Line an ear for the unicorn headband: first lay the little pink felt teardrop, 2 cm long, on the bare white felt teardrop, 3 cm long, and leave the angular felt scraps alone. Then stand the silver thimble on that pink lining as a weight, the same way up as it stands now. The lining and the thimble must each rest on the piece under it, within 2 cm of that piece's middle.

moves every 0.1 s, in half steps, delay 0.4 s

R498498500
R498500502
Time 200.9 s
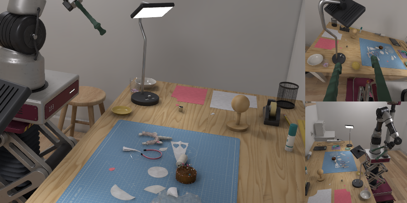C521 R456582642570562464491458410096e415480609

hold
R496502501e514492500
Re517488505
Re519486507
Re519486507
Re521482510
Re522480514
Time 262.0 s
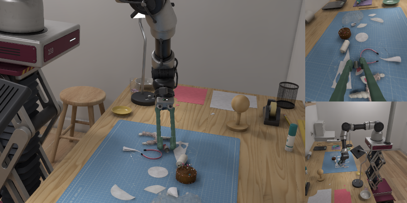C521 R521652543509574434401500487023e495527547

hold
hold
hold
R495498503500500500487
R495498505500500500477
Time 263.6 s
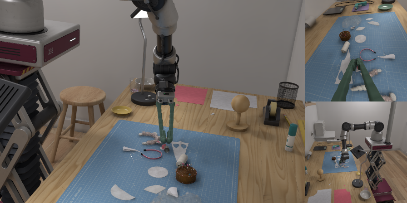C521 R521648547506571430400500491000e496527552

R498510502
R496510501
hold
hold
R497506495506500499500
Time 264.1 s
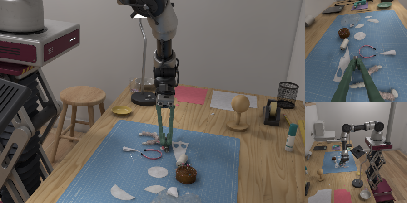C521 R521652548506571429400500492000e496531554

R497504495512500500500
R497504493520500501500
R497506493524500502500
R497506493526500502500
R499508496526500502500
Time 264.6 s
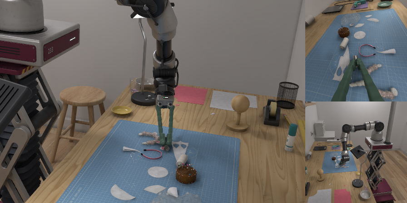C521 R521652549506571430400500492000e496531554

R499508496526500502500e482504440
R497510495526500502500e480510440
R497510495520500501500e486516453
R497510495514500502500
hold
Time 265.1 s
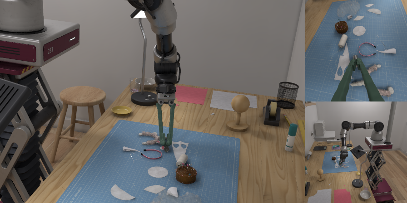C521 R521652549505584446400500492000e493524541

hold
hold
R496508499
R496504499
R496504497
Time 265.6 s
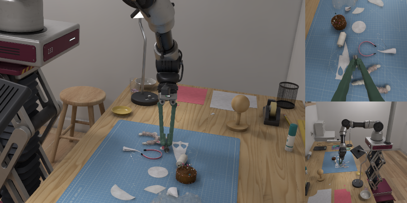C521 R521652548503591459400500492000e490522531

R497504493
R497504491
R498504489
R498502489
R497498493
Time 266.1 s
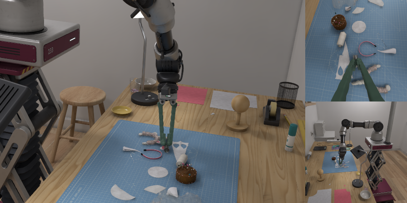C521 R521652548503591459400500492000e490521530

R496492497
R495484503
R495480507
R496482511
R496488511
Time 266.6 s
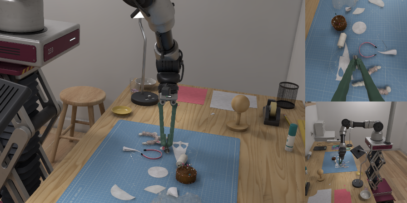C521 R521651547503591459400500492000e489521529

R497492508
hold
R495496503
hold
hold
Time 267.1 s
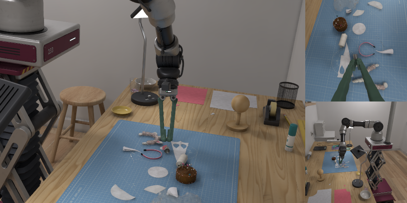C521 R521648549503591459400500492000e489518530

R498500500
hold
hold
R496498501504500499500
R496500501510500500500
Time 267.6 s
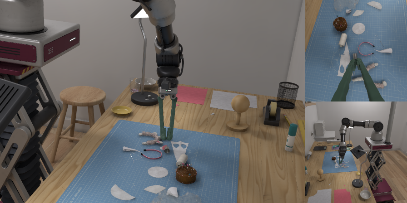C521 R521647549503591459400500492000e489517531

R498500500516500501500
R500502502520502501500e482522460
R498502502524502502500
R496504501526502502500
R498500502526502500500
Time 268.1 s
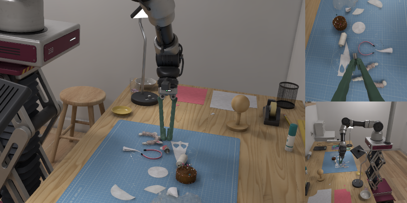C521 R521648549503593463400500492000e488517528

R498502502526502500500
R500502502526500500500
R498502502524500500500e471542456
R498502502524502502500
R498500502522502502500
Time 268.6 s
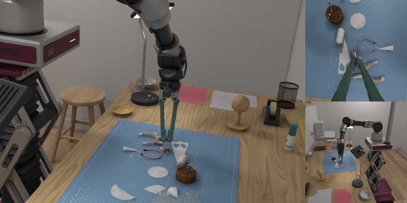C521 R521649550501599484400500494000e481517515

R498502502516502501500
R497500504510500500500
R498498502506500499500
hold
hold
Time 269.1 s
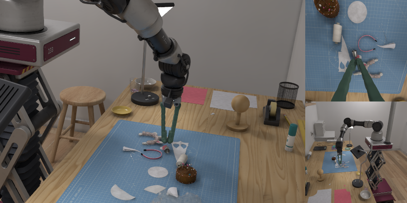C521 R521649550499600507400500495000e472522503

hold
hold
R498502500498500500500
R498506500496500499500
R498510500
R496510499
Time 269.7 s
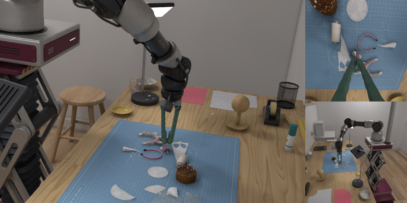C521 R521650550499599512400500495000e470524500

R496510499
R496508499
R496508501
R496506499
R498504500
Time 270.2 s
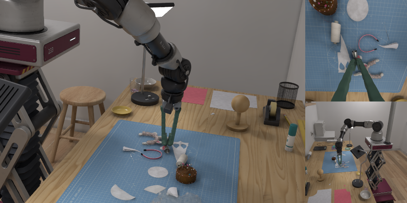C521 R521652550499599511400500495000e471525501

hold
hold
hold
hold
R498502502
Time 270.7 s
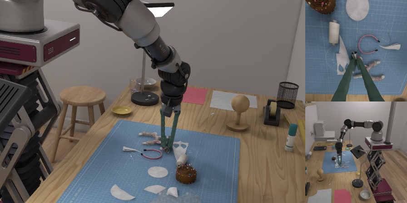C521 R521654550499599511400500495000e471527502

hold
R498504500
hold
hold
R498504502504500499500
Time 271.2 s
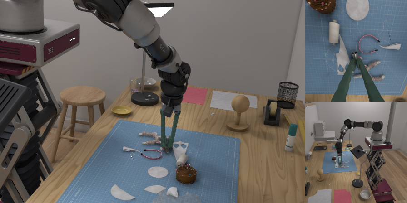C521 R521654550499599511400500495000e472527502

R498504502510500500500
R498504502514500500500
R498504502516500501500
R497504504518500499500
R497504504518500499500
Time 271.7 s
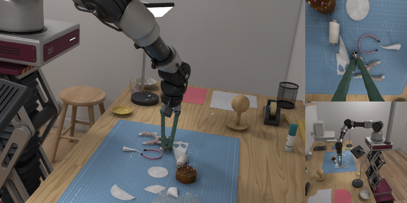C521 R521654550499599512400500495000e471527501

R497504504518500499500
R497504504520500499500
R497504506520500499500
R497504506520500501500
R497504506518500501500
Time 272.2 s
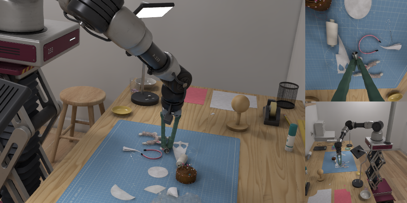C521 R521654550498596526400500495000e464533495

R495504505518500499500
R495504505520500499500
R495504505520500499500
R495506505518500501500
R495506507516500501500
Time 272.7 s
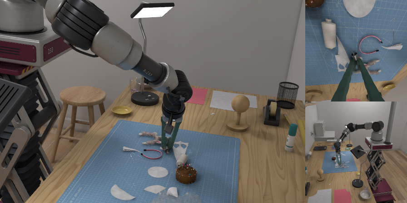C521 R521654550497590543400499495000e456543490

R495506507512500500500
R495504507508500499500
hold
hold
hold
